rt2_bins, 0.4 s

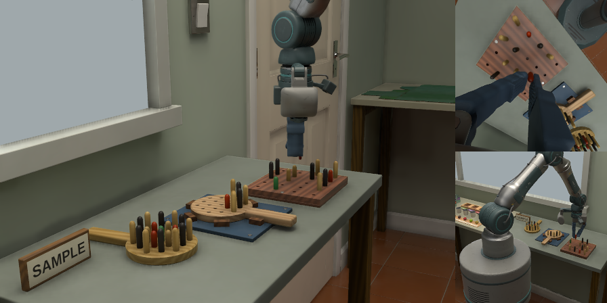R 536 -251 916, 0 0 -100, -33 94 0, 8. Base. Camera 236 839 1200, 37 -90 -25, -93 -38 -2

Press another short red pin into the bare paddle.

0 162 182 130 129 128 138 255 128 128 128
